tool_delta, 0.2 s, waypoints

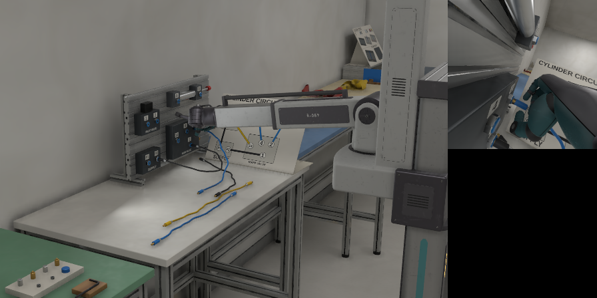R -92 670 2679, -14 81 56, 43 -46 78, 11, tips 18 27 104, 17 68 105, 6 36 86, -8 31 78, -18 33 71. Base. Camera 809, 0 27 96, 100 0 0

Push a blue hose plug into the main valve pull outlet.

R499499500500500500499i500500500m500500500r500500500l500500500 B500499500
